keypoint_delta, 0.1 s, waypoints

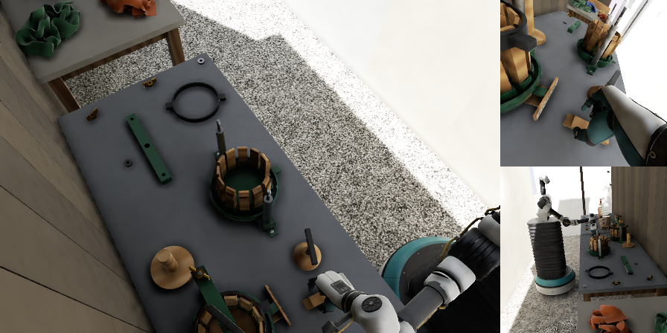R 164 1052 187, -21 97 -9, -40 0 92, 22, tips 15 21 124, 15 73 126, 6 43 74, -10 40 66, -21 39 59. Base. Camera 1104, -1 87 48, 100 1 0

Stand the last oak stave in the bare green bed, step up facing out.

R498526500498500504502500496t500500500i500500500m500500500r500500499l500500500 B501500500
